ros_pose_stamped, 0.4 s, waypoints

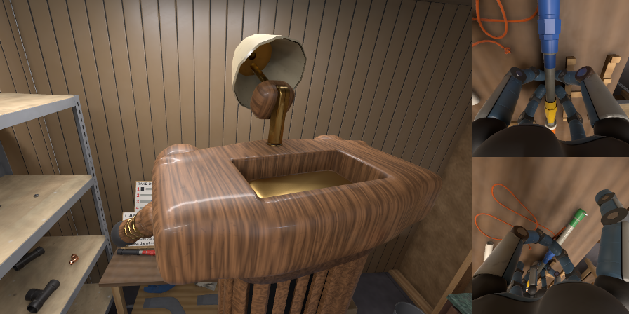R 591 -54 112, -5 -7 -100, -84 55 1, 0, tips 0 -8 165, 115 0 177, 0 7 166, -116 0 177. L 587 140 24, 0 0 -100, -90 -43 0, 29, tips 0 24 179, 24 -1 178, 1 -24 178, -25 0 178. Base. Camera -453 298 1127, 86 -33 -39, -33 -94 5
right_pose: {position: {x: 0.5910, y: -0.0538, z: 0.1124}, orientation: {x: 0.476, y: -0.878, z: 0.018, w: 0.039}}
right_gripper: {position: 0.0000}
right_thumb: {thumb_x: 0.0000, thumb_y: -0.0079, thumb_z: 0.1652}
right_index: {index_x: 0.1154, index_y: 0.0000, index_z: 0.1772}
right_middle: {middle_x: 0.0002, middle_y: 0.0069, middle_z: 0.1655}
right_ring: {ring_x: -0.1155, ring_y: -0.0002, ring_z: 0.1771}
left_pose: {position: {x: 0.5868, y: 0.1403, z: 0.0239}, orientation: {x: -0.845, y: 0.535, z: -0.001, w: 0.000}}
left_gripper: {position: 0.0287}
left_thumb: {thumb_x: 0.0000, thumb_y: 0.0240, thumb_z: 0.1787}
left_index: {index_x: 0.0242, index_y: -0.0013, index_z: 0.1784}
left_middle: {middle_x: 0.0008, middle_y: -0.0243, middle_z: 0.1784}
left_ring: {ring_x: -0.0250, ring_y: -0.0002, ring_z: 0.1779}
base: {forward: 0.0000, left: 0.0000, turn_left: 0.000}

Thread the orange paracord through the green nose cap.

right_pose: {position: {x: 0.5610, y: -0.0636, z: 0.0881}, orientation: {x: 0.465, y: -0.883, z: 0.027, w: 0.054}}
right_thumb: {thumb_x: 0.0000, thumb_y: -0.0014, thumb_z: 0.1600}
right_index: {index_x: 0.1152, index_y: 0.0000, index_z: 0.1773}
right_middle: {middle_x: 0.0000, middle_y: -0.0020, middle_z: 0.1592}
right_ring: {ring_x: -0.1157, ring_y: -0.0002, ring_z: 0.1770}
left_pose: {position: {x: 0.5867, y: 0.1401, z: 0.0248}, orientation: {x: -0.845, y: 0.535, z: 0.000, w: 0.001}}
left_gripper: {position: 0.0135}
left_thumb: {thumb_x: 0.0010, thumb_y: 0.0140, thumb_z: 0.1737}
left_index: {index_x: 0.0126, index_y: 0.0067, index_z: 0.1729}
left_middle: {middle_x: -0.0065, middle_y: -0.0130, middle_z: 0.1726}
left_ring: {ring_x: -0.0120, ring_y: -0.0062, ring_z: 0.1710}
base: {forward: -0.0001, left: -0.0001, turn_left: 0.000}
